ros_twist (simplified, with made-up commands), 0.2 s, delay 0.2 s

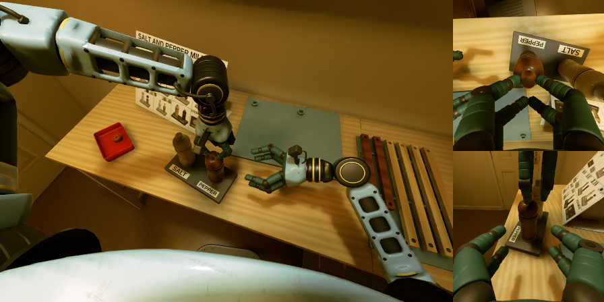R 360 -39 158, 12 92 -38, 99 -13 0, 65, tips 19 -41 131, 19 41 131, -19 40 131, -19 -41 131. L 393 74 181, 1 0 -100, 23 97 0, 18, tips 19 17 130, 19 -17 131, -19 -7 127, -19 6 127. Base. Camera 122 9 607, 53 7 -84, 13 -99 0

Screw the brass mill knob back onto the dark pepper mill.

right_twist: {linear: {x: 0.000, y: 0.000, z: 0.000}, angular: {x: 0.00, y: 0.00, z: 0.00}}
right_gripper: {position: 0.066}
right_thumb: {thumb_x: 0.000, thumb_y: 0.000, thumb_z: 0.000}
right_index: {index_x: 0.000, index_y: 0.000, index_z: 0.000}
right_middle: {middle_x: 0.000, middle_y: 0.000, middle_z: 0.000}
right_ring: {ring_x: 0.000, ring_y: 0.000, ring_z: 0.000}
left_twist: {linear: {x: -0.023, y: -0.035, z: -0.002}, angular: {x: 0.00, y: 0.00, z: -2.13}}
left_gripper: {position: 0.004}
left_thumb: {thumb_x: 0.000, thumb_y: 0.012, thumb_z: 0.003}
left_index: {index_x: 0.000, index_y: -0.021, index_z: 0.006}
left_middle: {middle_x: 0.000, middle_y: -0.016, middle_z: 0.004}
left_ring: {ring_x: 0.000, ring_y: 0.016, ring_z: 0.004}
cmd_vel: {linear: {x: 0.000, y: 0.000}, angular: {z: 0.00}}
